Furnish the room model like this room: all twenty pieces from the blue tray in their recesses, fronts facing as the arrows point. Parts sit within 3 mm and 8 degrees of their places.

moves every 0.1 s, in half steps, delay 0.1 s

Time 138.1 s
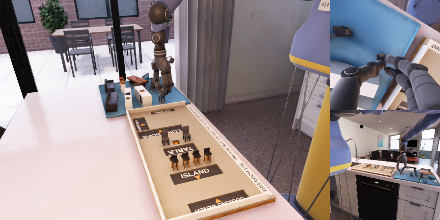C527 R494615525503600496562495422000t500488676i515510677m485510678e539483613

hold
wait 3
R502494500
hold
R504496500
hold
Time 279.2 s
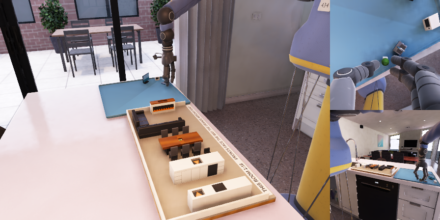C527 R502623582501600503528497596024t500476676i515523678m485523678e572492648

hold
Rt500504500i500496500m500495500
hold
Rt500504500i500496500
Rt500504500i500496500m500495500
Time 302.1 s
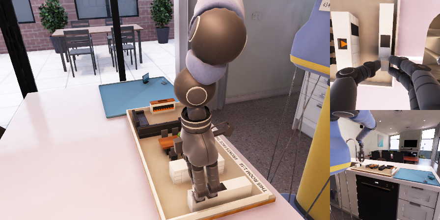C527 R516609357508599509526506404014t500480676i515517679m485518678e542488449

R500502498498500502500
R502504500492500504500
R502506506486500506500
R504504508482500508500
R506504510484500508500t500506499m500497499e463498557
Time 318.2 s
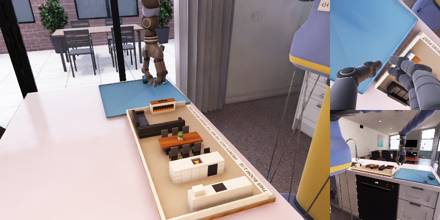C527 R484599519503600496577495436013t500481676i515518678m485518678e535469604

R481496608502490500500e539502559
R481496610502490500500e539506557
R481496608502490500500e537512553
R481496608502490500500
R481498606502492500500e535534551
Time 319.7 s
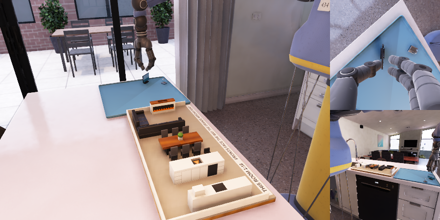C527 R468607601505600497590494457013t500481676i515518678m485518678e560481637

R502512500502498502500
hold
hold
hold
hold
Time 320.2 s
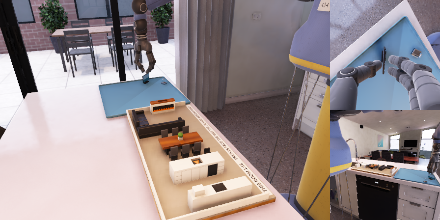C527 R468610602505600498591495459013t500481676i515518678m485518678e560484637

hold
R502496498
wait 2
R502496498
R502504498
R500512496
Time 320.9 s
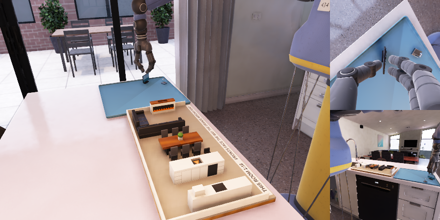C527 R468610602504600498591495458013t500481676i515518678m485518678e560484637

R502520496
R502522496
R504520498
R504512498
R504504500
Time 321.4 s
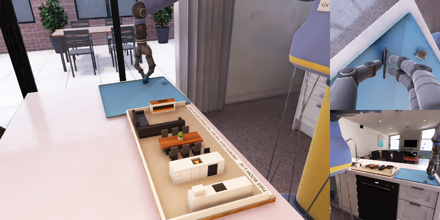C527 R467616601505600499591495458013t500481676i515518678m485518678e558486636

hold
R502496498
Rt500504500i500496500m500495500
Ri500495500
Rt500504500i500495500m500495500
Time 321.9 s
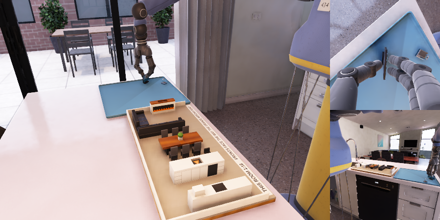C527 R467617601505600498591495458010t500483676i515516678m485516678e558486636

Rt500505500i500495500m500494500
Ri500495500m500495500
Rt500505500i500495500m500494500
Rt500502499i500498499m500498499
Rt500506497i500495497m500495497
Rt500511495i500492496m500492496
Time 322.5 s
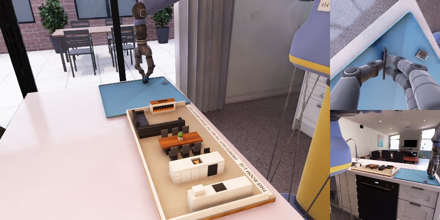C527 R467617601504600498591495458001t500487677i515511679m485511679e558486636

Rt500512494m500491495
Ri500491497m500491496
Rt500511495
hold
Ri500491496
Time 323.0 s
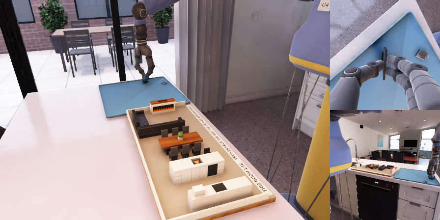C527 R467617601505600498591495458000t500488676i515511678m485510678e558486636

hold
R504492498
R504476498500502500500
R504456496500504500500
R506432486500510500500
R511416472502516500500
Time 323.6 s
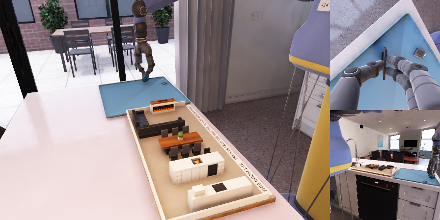C527 R467613601504600498590495457000t500488676i515510678m485510678e559485637

R515416450502518502500
R520428427502520500500
R522448411502520500500
R526470401504520498500
R528486397502522498500e467488467
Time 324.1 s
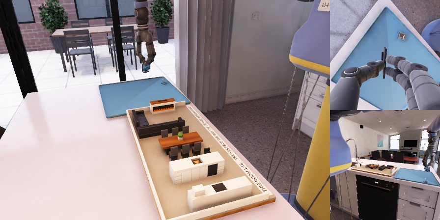C527 R471594586503600499582497442000t500488676i515510678m485510678e560480637

R527492393502522500500e465490465
R528494395502520500500e463492461
R528498397502520500500e461498459
R528498397500520500500e459480449
R527496395500520500500e459468443
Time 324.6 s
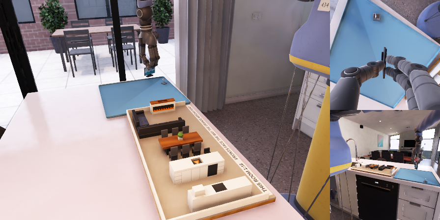C527 R477592559503600502569499427000t500488676i515510678m485510678e551477628

R525494395502520500500e457480441
R528498397502522498500e457492441
R527498395500522498500e457498439
R528496397500520500500e458500437
R527496395500520500500e458496431
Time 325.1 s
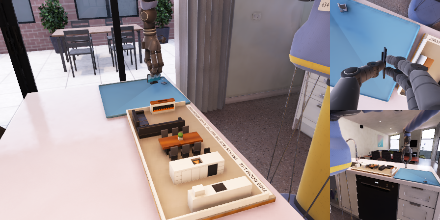C527 R484592531504600503553501415000t500488676i515510678m485510678e540471611

R528500395502520500500e460476421
R526502397502520500500e462476419
R526504403500520500500e464494423
R524512417500516498500
R518518438500514498500
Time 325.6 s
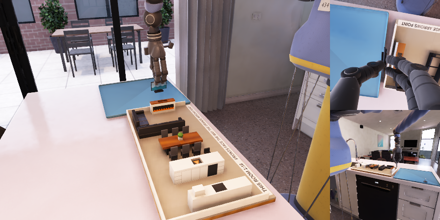C527 R490593503505600505536503407000t500488676i515510678m485510678e529467590

R511520462500510500500
R507518478
R506510490498502500500
hold
hold
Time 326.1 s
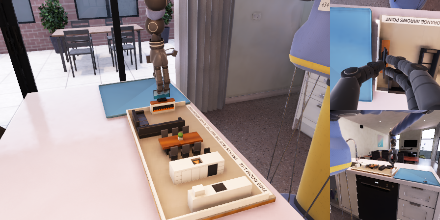C527 R493599494506600505529503404000t500488676i515510678m485510678e525470582

R504502498500500500500
R506508498502502500500
R504510498
R502506496
R502500494
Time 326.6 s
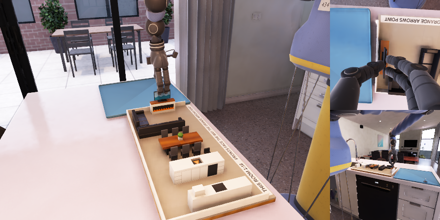C527 R493600494506600505528503404000t500488676i515510678m485510678e524471581

R500502494
R500504498494500500500
R502506506488500502500
R504510512484500504500
R506506512484500504500e521516557
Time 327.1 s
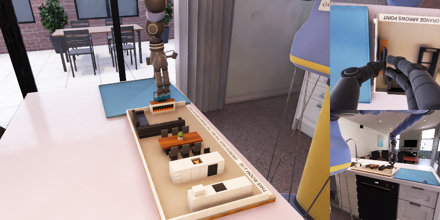C527 R493601493506600501528499404000t500488676i515510678m485510678e525473585

R506500506490500502500
hold
hold
hold
hold
